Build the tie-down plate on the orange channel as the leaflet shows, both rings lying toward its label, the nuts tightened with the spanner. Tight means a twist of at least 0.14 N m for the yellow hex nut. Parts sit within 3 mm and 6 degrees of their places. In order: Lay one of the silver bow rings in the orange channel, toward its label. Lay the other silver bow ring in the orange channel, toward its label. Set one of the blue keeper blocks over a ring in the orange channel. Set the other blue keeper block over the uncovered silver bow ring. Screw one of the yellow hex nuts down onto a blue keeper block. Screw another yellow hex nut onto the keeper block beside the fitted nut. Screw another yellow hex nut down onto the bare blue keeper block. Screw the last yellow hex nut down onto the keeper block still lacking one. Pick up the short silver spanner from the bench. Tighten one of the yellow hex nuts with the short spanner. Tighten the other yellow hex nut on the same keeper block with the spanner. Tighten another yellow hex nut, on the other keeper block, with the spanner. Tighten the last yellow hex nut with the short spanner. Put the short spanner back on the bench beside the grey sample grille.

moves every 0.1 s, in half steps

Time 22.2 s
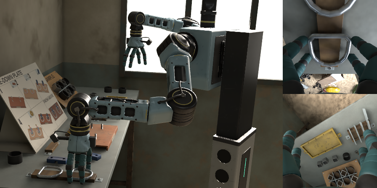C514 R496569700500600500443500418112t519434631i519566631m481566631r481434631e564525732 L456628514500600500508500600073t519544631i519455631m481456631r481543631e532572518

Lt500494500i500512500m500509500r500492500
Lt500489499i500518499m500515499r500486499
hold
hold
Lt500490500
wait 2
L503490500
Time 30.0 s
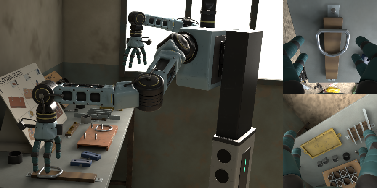C514 R496569700500600500443500418112t519434631i519566631m481566631r481434631e565525732 L430619515500600501509499600088t519552631i519448631m481448631r481552631e507561516

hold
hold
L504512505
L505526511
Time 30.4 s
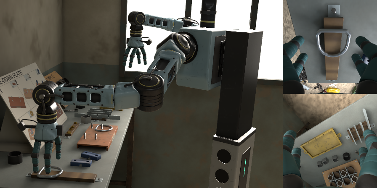C514 R496569700500600500443500418112t519434631i519566631m481566631r481434631e564525732 L431620515500600500509500600088t519552631i519448631m481448631r481552631e507561516

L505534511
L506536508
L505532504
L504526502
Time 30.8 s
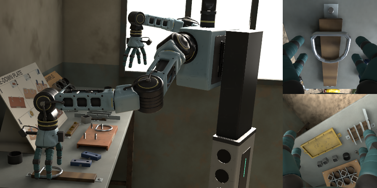C514 R496569700500600500443500418112t519434631i519566631m481566631r481434631e564525732 L431625516500600500509500600088t519552631i519448631m481448631r481552631e507563517

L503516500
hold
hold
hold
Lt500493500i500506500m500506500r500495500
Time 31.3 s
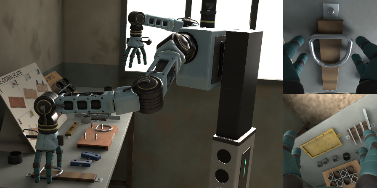C514 R496569700500600500443500418112t519434631i519566631m481566631r481434631e564525732 L431628516500600500509500600088t519552631i519448631m481448631r481552631e507563517

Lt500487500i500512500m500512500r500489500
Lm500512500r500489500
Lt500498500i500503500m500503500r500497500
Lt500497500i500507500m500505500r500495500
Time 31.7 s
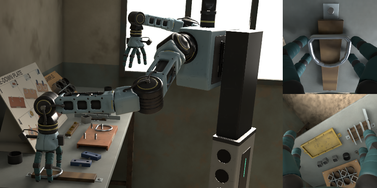C514 R496569700500600500443500418112t519434631i519566631m481566631r481434631e564525732 L431628516500600500509500600073t519544631i519454631m481457631r481543631e507563517

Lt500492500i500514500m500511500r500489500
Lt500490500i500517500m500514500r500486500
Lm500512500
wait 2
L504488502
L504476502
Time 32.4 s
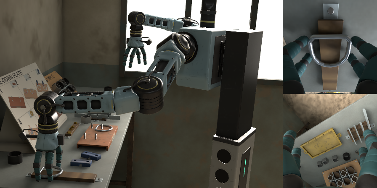C514 R496569700500600500443500418112t519434631i519566631m481566631r481434631e564525732 L431628516500600500509500600071t519543631i519456631m481459632r481541632e507563517

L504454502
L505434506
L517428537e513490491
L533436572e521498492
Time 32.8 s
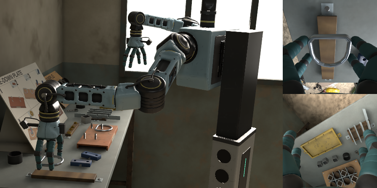C514 R496569700500600500443500418112t519434631i519566631m481566631r481434631e564525732 L432618519499600500509500600071t519543631i519456631m481459632r481541632e509562516

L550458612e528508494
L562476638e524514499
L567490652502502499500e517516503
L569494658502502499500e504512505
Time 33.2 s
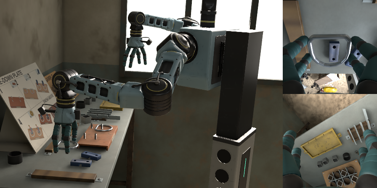C514 R496569700500600500443500418112t519434631i519566631m481566631r481434631e564525732 L440614538499600499509501600071t519543631i519456631m481459632r481541632e514564515

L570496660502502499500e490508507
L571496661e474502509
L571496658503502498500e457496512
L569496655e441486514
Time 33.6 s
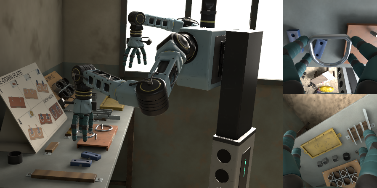C514 R496569700500600500443500418112t519434631i519566631m481566631r481434631e564525732 L451614564499600499510501600070t519543631i519456631m481459632r481541632e511564517

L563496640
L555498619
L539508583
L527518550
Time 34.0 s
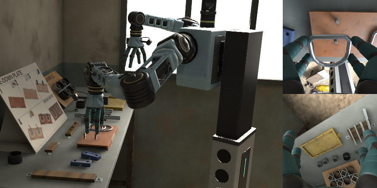C514 R496569700500600500443500418112t519434631i519566631m481566631r481434631e564525732 L460614586499600499510501599070t519543631i519456631m481459632r481541632e499560520

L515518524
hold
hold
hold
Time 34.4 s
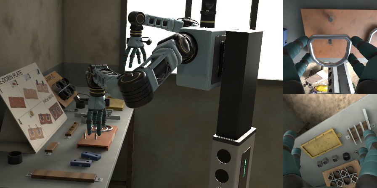C514 R496569700500600500443500418112t519434631i519566631m481566631r481434631e564525732 L461616588500600500510500599070t519543631i519456631m481459632r481541632e498560520

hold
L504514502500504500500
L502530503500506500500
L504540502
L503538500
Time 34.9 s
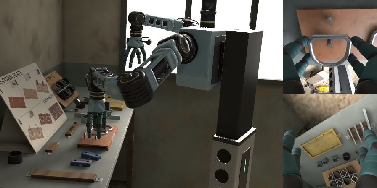C514 R496569700500600500443500418112t519434631i519566631m481566631r481434631e564525732 L461619588500600500512500599070t519543631i519456631m481459632r481541632e497560521

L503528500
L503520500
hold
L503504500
